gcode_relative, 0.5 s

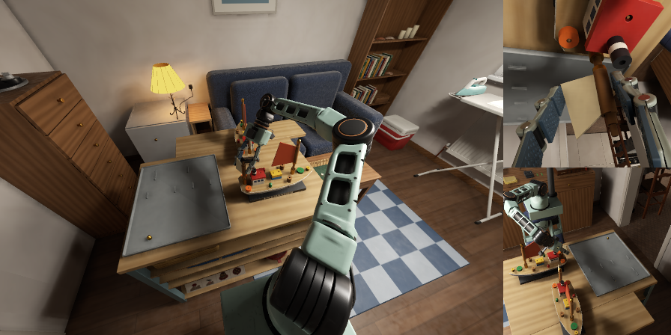R 537 -1 997, -29 51 -81, -86 -50 0, 63. Base. Head -16 45. Camera -2 113 1533, 68 -19 -71, -27 -96 0

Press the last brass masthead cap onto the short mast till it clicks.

G91 G1 X2.8 Y-5.1 Z8.1 A0.0 B0.0 C0.0 S75.8
